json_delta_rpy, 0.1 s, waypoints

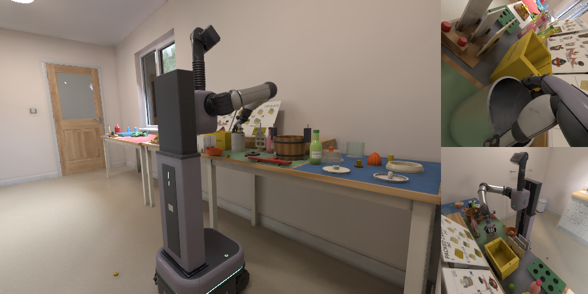R 459 116 863, 0 1 -100, 17 99 1, 81, tips 13 -11 102, 18 95 100, 3 95 102, -11 92 101. Base. Camera -633 -916 998, 66 74 -15, 74 -67 -3

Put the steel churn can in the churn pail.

{"arm": {"position": {"x": 0.6, "y": 0.2, "z": 19.8}, "rotation": {"roll": -0.5, "pitch": 0.4, "yaw": -0.6}, "grip": 0.97, "thumb": {"thumb_x": 0.5, "thumb_y": 34.5, "thumb_z": 2.4}, "index": {"index_x": -1.0, "index_y": -17.2, "index_z": 4.5}, "middle": {"middle_x": 0.3, "middle_y": -11.8, "middle_z": 2.3}, "ring": {"ring_x": 1.0, "ring_y": -5.7, "ring_z": 1.5}}, "base": {"forward": -0.1, "left": 0.0, "turn_left": 0.0}}
